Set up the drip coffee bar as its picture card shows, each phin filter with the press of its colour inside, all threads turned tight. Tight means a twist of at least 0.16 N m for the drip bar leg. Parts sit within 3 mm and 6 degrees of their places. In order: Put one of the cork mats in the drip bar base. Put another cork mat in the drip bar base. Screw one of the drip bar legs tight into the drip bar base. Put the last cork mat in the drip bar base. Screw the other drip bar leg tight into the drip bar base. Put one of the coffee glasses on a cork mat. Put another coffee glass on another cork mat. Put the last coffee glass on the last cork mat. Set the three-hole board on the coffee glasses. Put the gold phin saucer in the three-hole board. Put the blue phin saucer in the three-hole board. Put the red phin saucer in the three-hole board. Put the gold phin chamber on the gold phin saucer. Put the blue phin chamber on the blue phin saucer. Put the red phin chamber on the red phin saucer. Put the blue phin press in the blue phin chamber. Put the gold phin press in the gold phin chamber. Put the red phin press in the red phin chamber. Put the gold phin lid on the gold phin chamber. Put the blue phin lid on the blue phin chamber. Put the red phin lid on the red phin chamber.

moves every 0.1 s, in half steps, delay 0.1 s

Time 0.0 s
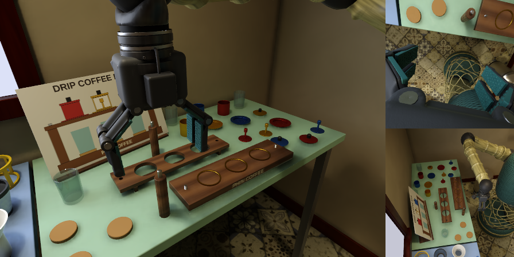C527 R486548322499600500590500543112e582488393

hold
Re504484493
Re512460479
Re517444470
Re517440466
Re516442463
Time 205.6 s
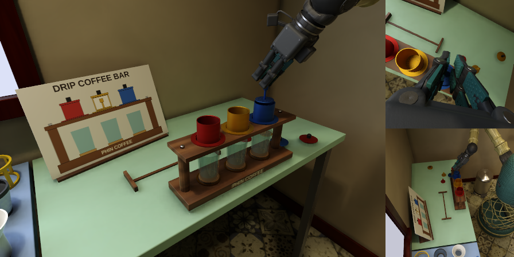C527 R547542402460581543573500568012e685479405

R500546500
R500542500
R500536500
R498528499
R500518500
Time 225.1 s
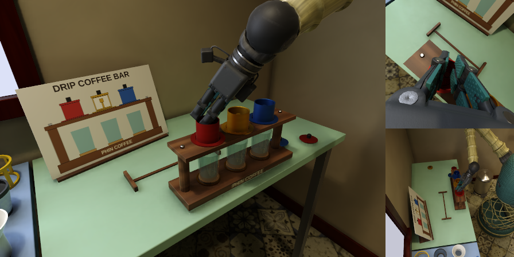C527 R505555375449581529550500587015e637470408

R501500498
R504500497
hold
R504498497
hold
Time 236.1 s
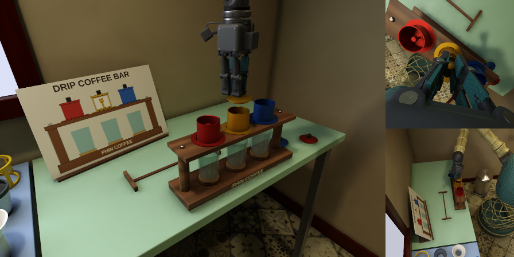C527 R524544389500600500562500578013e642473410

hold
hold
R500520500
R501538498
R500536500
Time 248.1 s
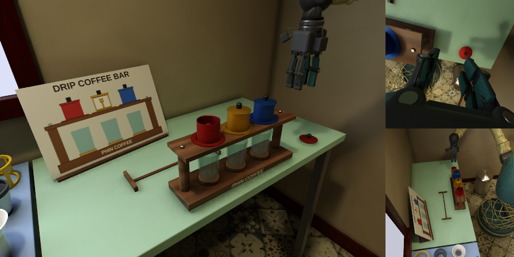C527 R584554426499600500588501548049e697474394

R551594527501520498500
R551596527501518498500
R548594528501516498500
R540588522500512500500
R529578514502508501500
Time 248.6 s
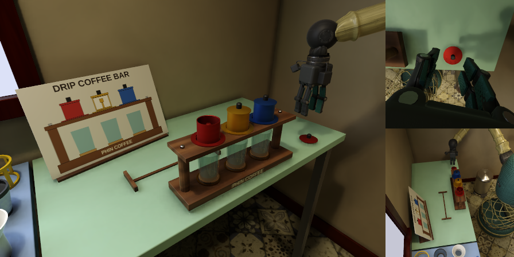C527 R598580434500600499595500532049e706486397

R516560508
R505538503501502498500
R500516500e491496505
Re496494500
hold
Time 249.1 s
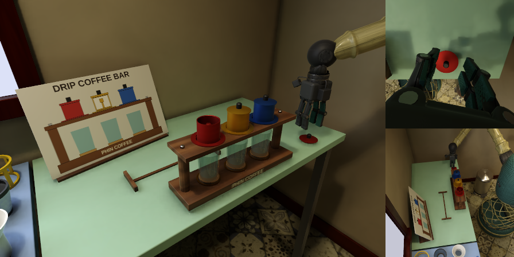C527 R601591435500600500596500529049e707491400

hold
R495522497500500500479
R493542496
R495546497
R498536499
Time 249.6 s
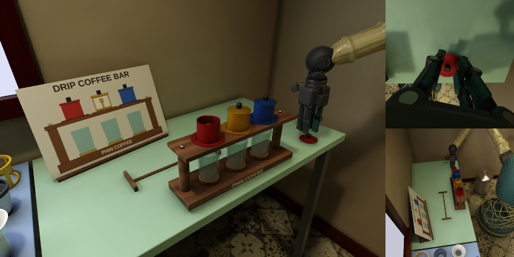C527 R600597435500600500596500529028e705492401

R499518497
hold
R500500500
R500500500500500500480
hold
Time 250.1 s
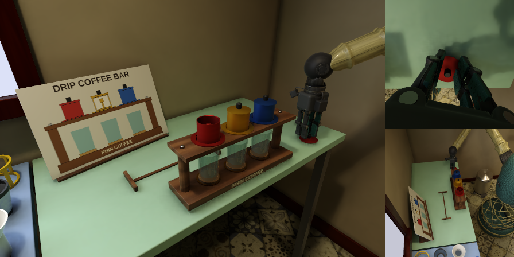C527 R600601435500600500596500529028e704493403

hold
hold
hold
hold
R498474499502500501504
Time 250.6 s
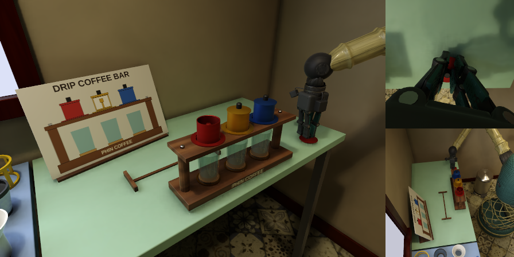C527 R600601435500600500596500529013e704493403

R497446496502498501500
R489416490500494500500
R479400488498490499500
R467396481498488499500
R455400473498486499500
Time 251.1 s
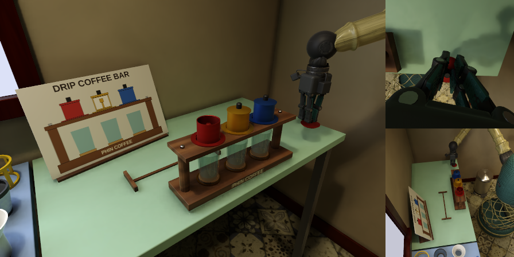C527 R597582433499600500594501534013e707489399

R445406466500484500500e461442485
R438412463500482500500e453442488
R432416457500482500500
R428424456498482499500
R426428455498480499500
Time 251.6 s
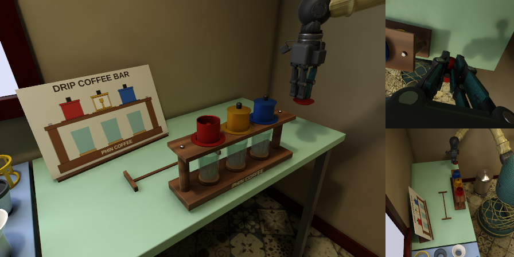C527 R581558423500600500587500548013e696475395

R425430454499480502500
R421436452499480502500
R417442450499480502500e428456491
R414450449500480500500e425458490
R411454445500480500500e421464492
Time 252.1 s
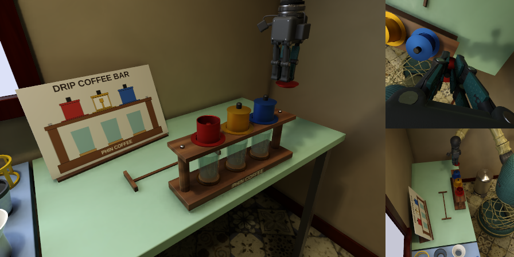C527 R560540411500600500577500564013e679462393

R408464441497480501500e418470495
R406476442497480501500e413472495
R406488442499480502500e411478496
R404496442499482502500e408484497
R404506442499484502500e406488496
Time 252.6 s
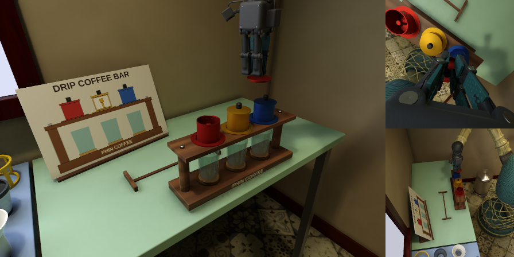C527 R535533395501600500563500577013e655454391

R404512442499484502500e402492494
R404516442499484502500e402494492
R408518443499486502500
R419526451501490503500
R438534463501494503500
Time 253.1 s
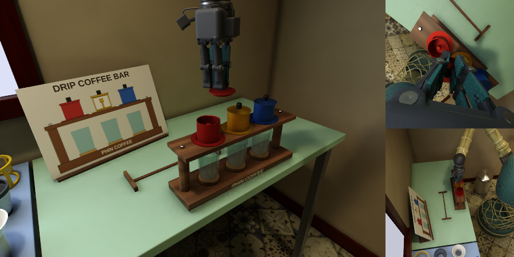C527 R510536380501600500552500585013e628451389

R466538479499496502500e460508500
R489532495
R501518503
R502506501
R500500500
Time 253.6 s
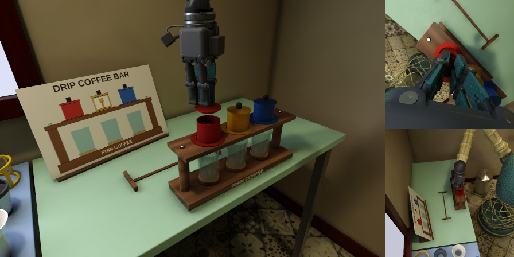C527 R504544376500600499550501587013e618453389

hold
R500504500
R500520500
R500534500
R499532502
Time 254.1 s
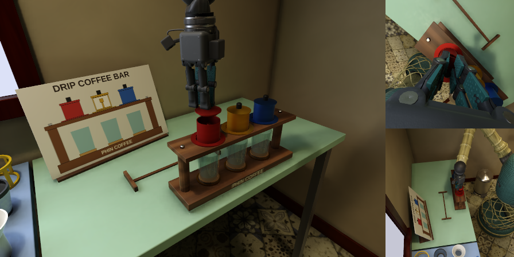C527 R503547376500600500550500587013e617454390

R500522500
R501514498
R500510500500500500511e497498496
R500506500
hold
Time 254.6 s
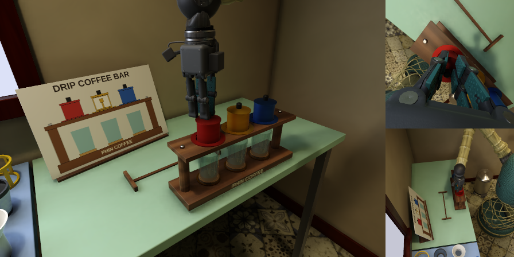C527 R503552376500600499550501587024e616455391

hold
hold
hold
R500478500500500500509
R501454498500500500540
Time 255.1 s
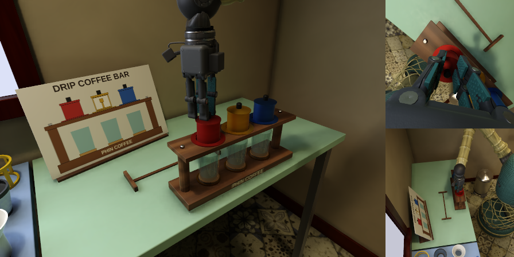C527 R504551376500600499550500587024e616455391

R510430494500500500540
R519416489500500500540e536474477
R524418487500500500540e539472475
R525432486500500500532e534478481
R519456489
